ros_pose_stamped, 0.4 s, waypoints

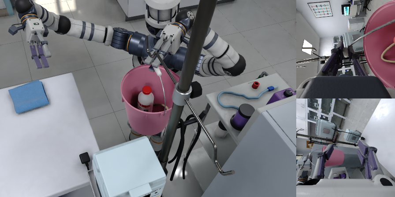R 488 -307 1244, 61 70 -37, 2 -48 -88, 70. L 459 94 1370, 99 -13 -11, -10 11 -99, 13. Camera 1047 254 1966, -60 -16 -78, -37 93 8
right_pose: {position: {x: 0.4881, y: -0.3069, z: 1.2437}, orientation: {x: -0.812, y: 0.154, z: -0.281, w: 0.487}}
right_gripper: {position: 0.0699}
left_pose: {position: {x: 0.4594, y: 0.0935, z: 1.3698}, orientation: {x: -0.466, y: 0.582, z: -0.479, w: 0.463}}
left_gripper: {position: 0.0133}

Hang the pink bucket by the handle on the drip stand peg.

right_pose: {position: {x: 0.4880, y: -0.3069, z: 1.2430}, orientation: {x: -0.812, y: 0.154, z: -0.281, w: 0.487}}
left_pose: {position: {x: 0.4311, y: 0.2378, z: 1.4345}, orientation: {x: -0.549, y: 0.501, z: -0.404, w: 0.533}}
left_gripper: {position: 0.0000}
